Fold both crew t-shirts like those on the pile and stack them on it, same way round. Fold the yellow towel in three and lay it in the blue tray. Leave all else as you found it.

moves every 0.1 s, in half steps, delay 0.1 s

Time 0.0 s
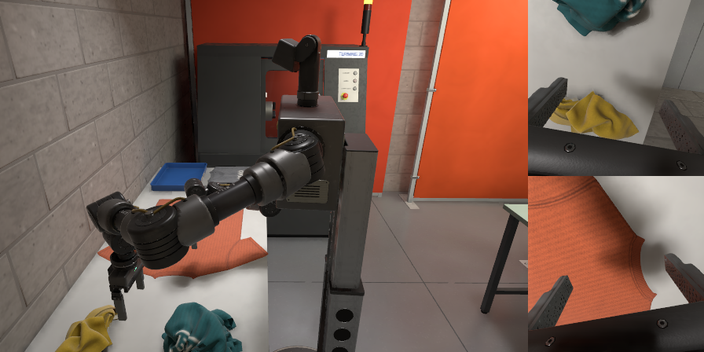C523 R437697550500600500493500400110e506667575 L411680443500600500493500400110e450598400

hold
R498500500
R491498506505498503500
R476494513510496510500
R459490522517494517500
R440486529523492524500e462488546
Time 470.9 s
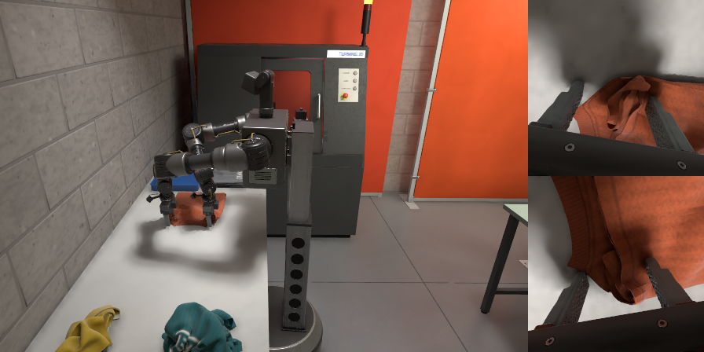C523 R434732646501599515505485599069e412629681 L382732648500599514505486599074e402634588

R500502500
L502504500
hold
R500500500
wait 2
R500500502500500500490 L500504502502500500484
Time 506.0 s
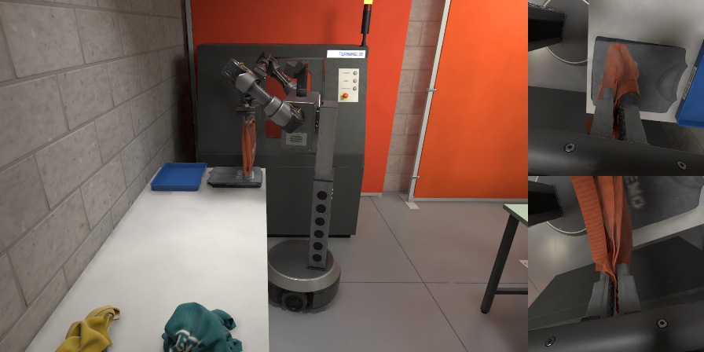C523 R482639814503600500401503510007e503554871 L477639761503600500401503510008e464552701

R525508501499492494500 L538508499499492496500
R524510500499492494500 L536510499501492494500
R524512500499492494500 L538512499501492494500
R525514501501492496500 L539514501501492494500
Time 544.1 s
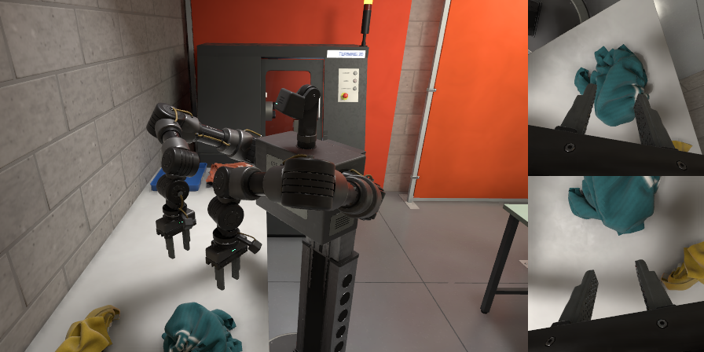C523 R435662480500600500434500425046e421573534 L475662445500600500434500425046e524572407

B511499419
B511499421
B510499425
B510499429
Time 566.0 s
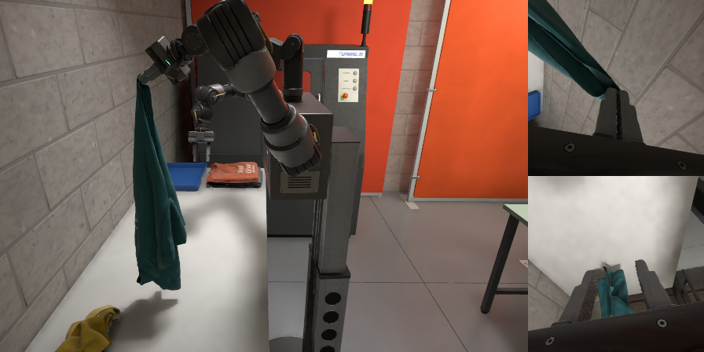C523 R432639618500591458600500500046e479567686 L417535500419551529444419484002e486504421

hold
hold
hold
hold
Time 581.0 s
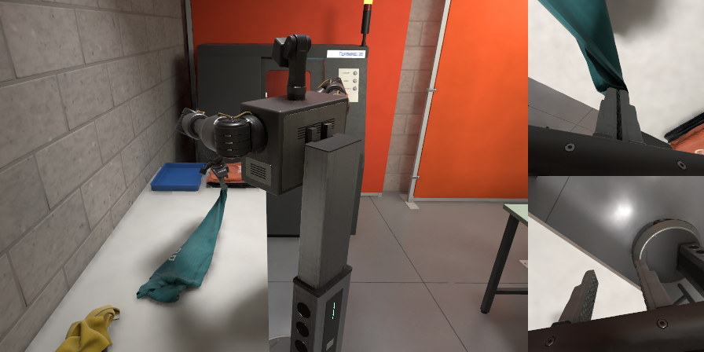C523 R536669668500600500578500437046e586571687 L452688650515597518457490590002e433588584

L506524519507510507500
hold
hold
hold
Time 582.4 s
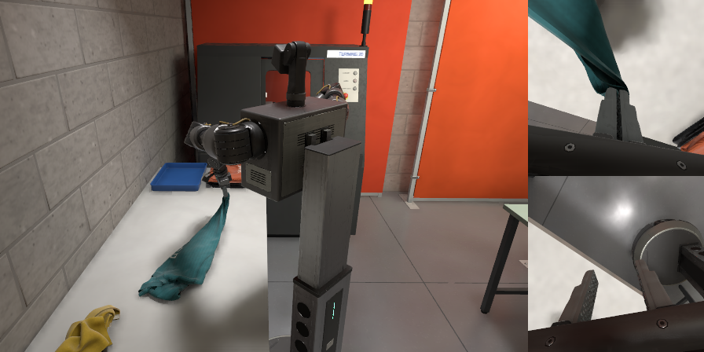C523 R536678668500600500578500437046e585577687 L454700654512597521464484592002e438601585

R500538498e500540500 L500540500e500540502
R500540498e500542500 L500540500e500542500
R500542500e500542500 L500540498e498542502
R500540500e500542500 L500540498e498540502
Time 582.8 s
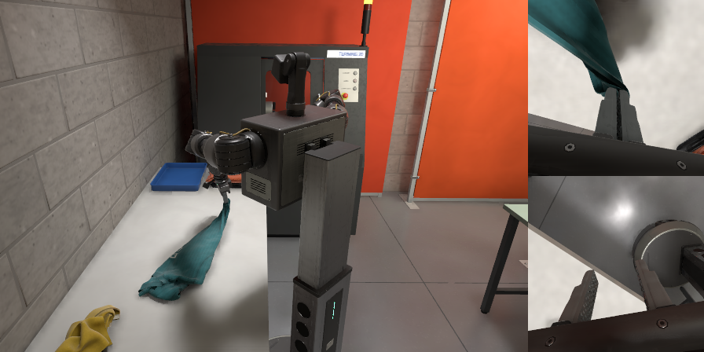C523 R536686668500600500578500437046e585585687 L454708654512597521464484592002e439609585

R500540500e500540500 L500540500e500540500
R500538500e500540500 L500538500e500540500
R500538500e500538500 L500536500e500540500
R500536500e500536500 L500536498e498536502
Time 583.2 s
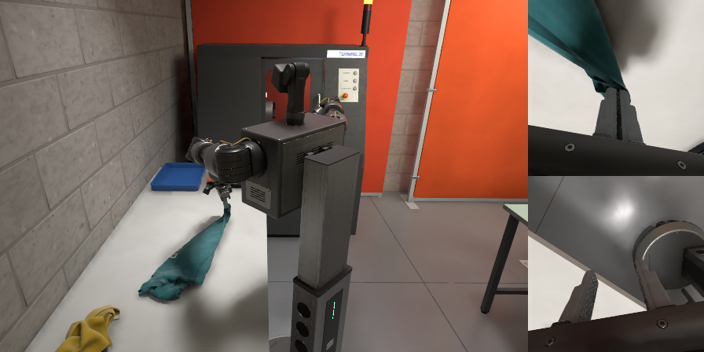C523 R536693668500600500578500437046e585593687 L454716654512597521464484592002e439617585

R500538498e500538500 L500538500e500538502
R500538498e500540500 L500540500e500540502
R500538500e502540500 L500538500e500540500
R500536500e502538500 L500536498e498536502
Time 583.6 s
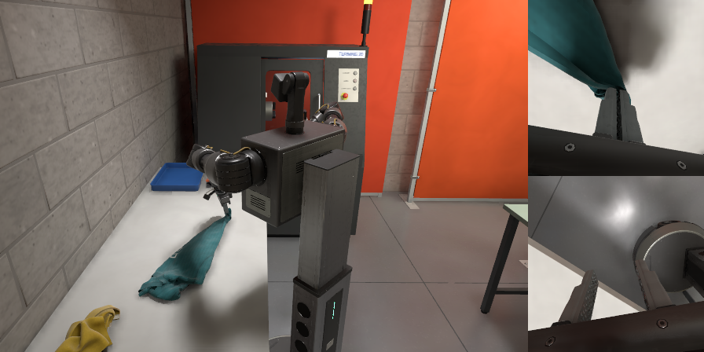C523 R536701668500600500578500437046e585600687 L454723654512597521464484592002e439624585

R500534500e502536500 L500534498e498534500
R500526498e502530500 L500526500e496530501
Le494518499
hold
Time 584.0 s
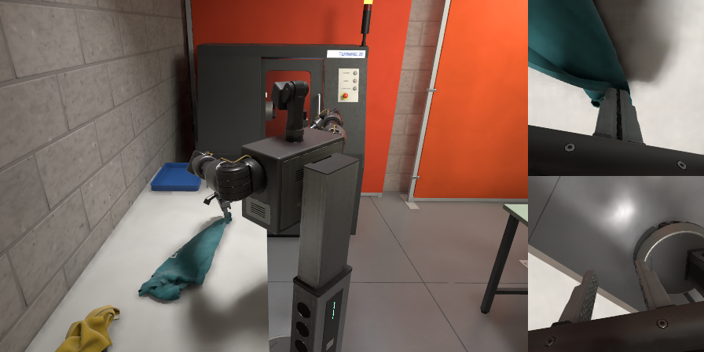C523 R536706668500600500578500437046e586607687 L454729654512597521464484592002e438631585

R500498500
hold
hold
hold
L500502500500500500528
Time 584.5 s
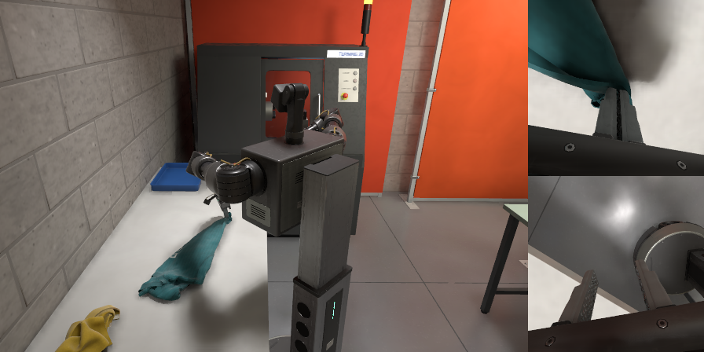C523 R536706668500600500578500437046e586608687 L454729654512597521464484592002e437631585

L500504500
L500504502
L500506502
L503506504
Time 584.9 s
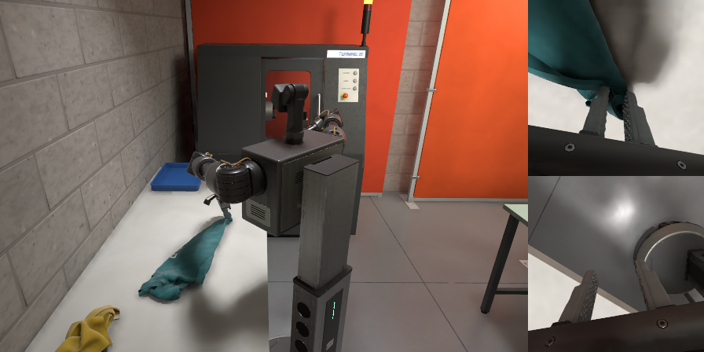C523 R536706668500600500578500437046e586608687 L454730655512597521464484592026e438632585

hold
hold
hold
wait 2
R494500499500500500488 L501488504
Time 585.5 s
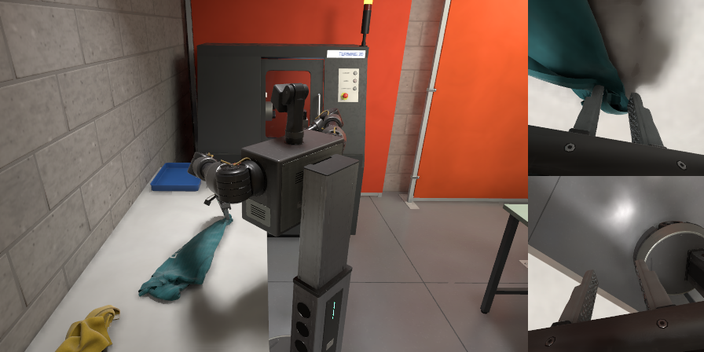C523 R536706668500600500578500437046e586608687 L454730655512597521464484592030e439633586

R488498500500498500500 L504470509
R478496500 L505452513
R474496501500496500500 L504442509
R467494500500494500500 L498434500498500500500
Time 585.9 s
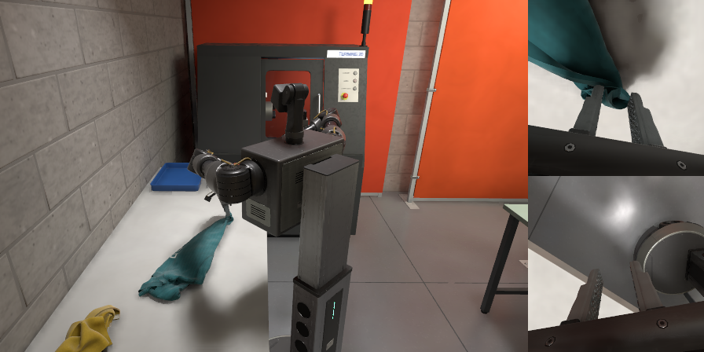C523 R534706668500600500578500438034e584608687 L455724657512597521464484592030e439629586

R463494499500492500500 L492434487496500501500
R459492498500490500500 L482434471496500501500
R459494498500490500500 L471436457494500501500e449438477
R457494498500490500500 L465438443
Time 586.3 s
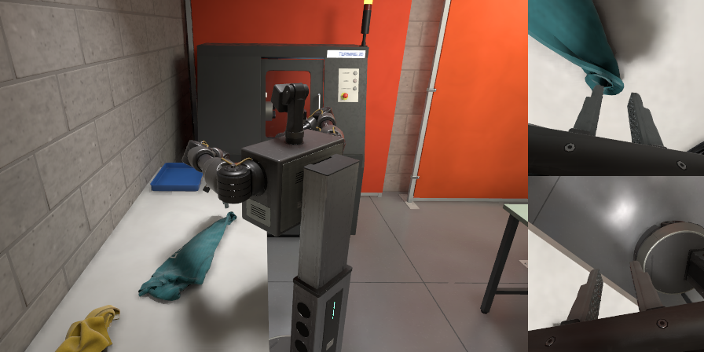C523 R527705668500600500582500442034e577607688 L453712654511597520464485592030e434620585

R457494496500490500500 L462444436494500503500
R457492498500490502500 L458450430
R457492496500490502500 L460454430494500501500
R455494498500490500500 L462460430494502501500
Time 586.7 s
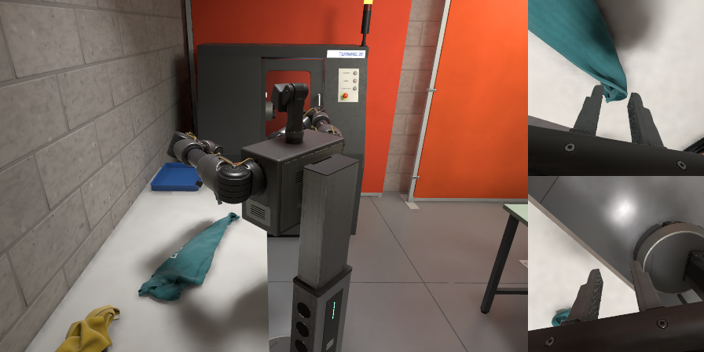C523 R519704668500600500585500448034e569606688 L445701642509598517464487593030e422609578

R453494497500490500500e450488495 L467466431493502503500
R451494497500490500500 L469470431493504503500e462464458
R450494495500488500500 L470472428493504503500e463462456
R450494495500488500500 L472472426493504503500e465462456
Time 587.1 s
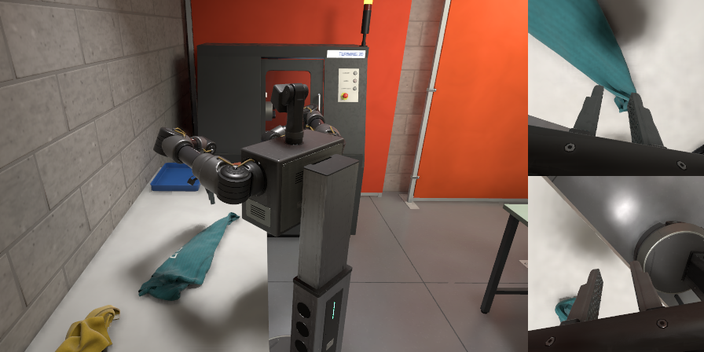C523 R509703667500600500589500454034e560604687 L439694629507599513466490594030e412602569

R448496495500488500500 L471476424491504504500
R446494494500488500500 L471476424491504504500
R444496494500488502500 L473478422493504503500
R444494494500488502500 L473480420493504503500
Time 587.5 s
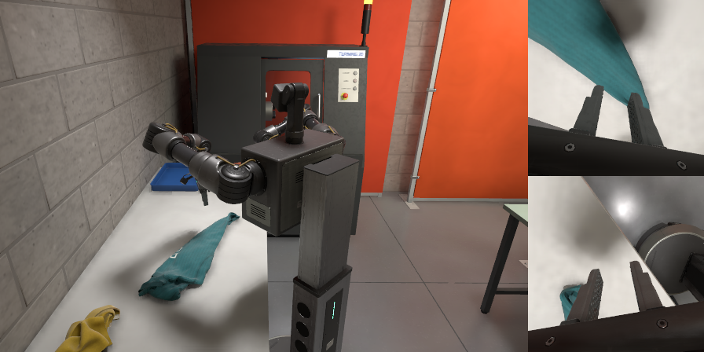C523 R499702667500600500592499461034e550603686 L434690615505600508469494595030e406596560

R446494494500488500500 L472482418493504503500
R446494494502488500500 L472484418493504503500
R448498493502488500500 L474486417493504503500e478474449
R448498495500488502500 L475488419493504503500e480476449
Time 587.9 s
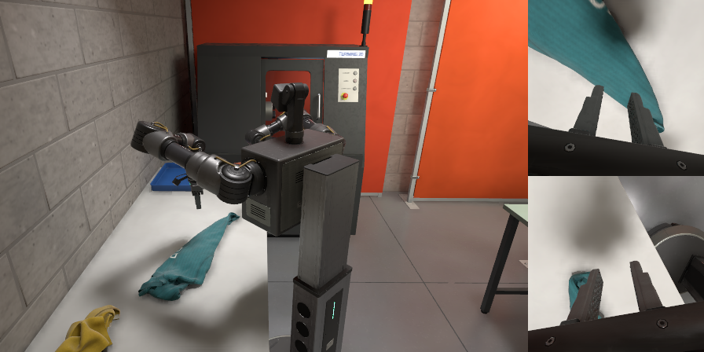C523 R488701665500600500595500470034e538603682 L428686597502600503472497596030e398591547

R450498495500488500500 L475488421493504503500
R452498495500488500500 L475490421494504501500
R452500495500490500500 L475492421498504498500
R452500495500490502500 L475492421499504496500
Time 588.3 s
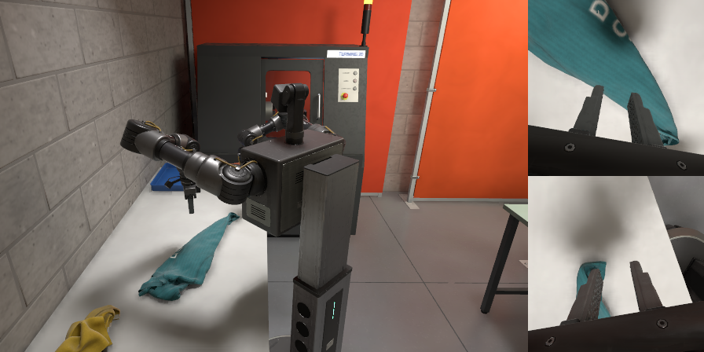C523 R480701665500600500597500476034e532603680 L423684584501600500474500597030e395588538

R452500495500490502500 L475492421499506494500
R454502494500490500500 L477494421499506494500
R458502494500490500500 L479496421499506494500
R458504494500490500500 L477496421499504496500e486496413
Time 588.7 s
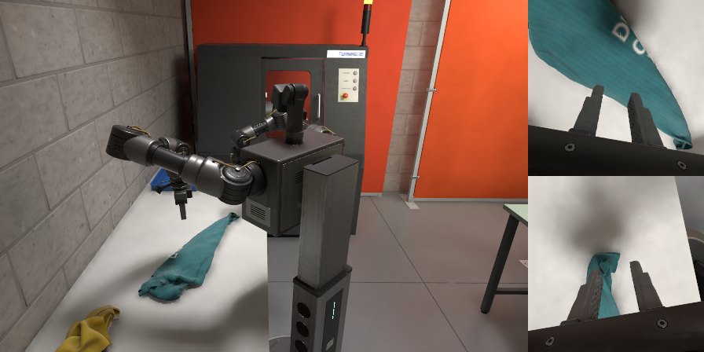C523 R470701664500600500598500483034e525603676 L419683569504600500478501597030e389588522

R458502494500490502500 L477494423499504496500
R460502495500492500500 L478496427501504496500
R465502496500492500500 L481498432501504496500
R471502495502494500500 L485500442499504496500
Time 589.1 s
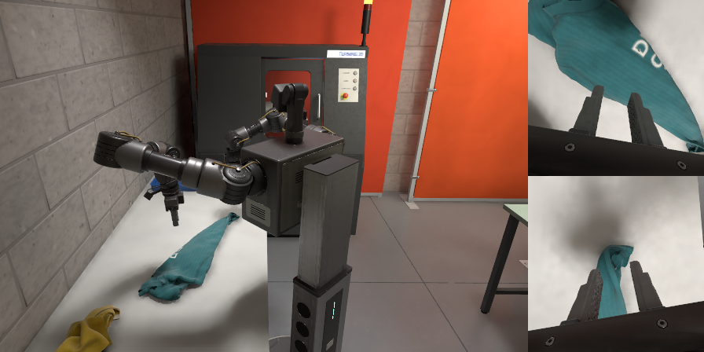C523 R463701663500600500599500489034e518604672 L414682554507600501480501598030e387588505

R477502496500494502500 L488498457
R487502498 L494498477498502498500
hold
R502502502500500500500
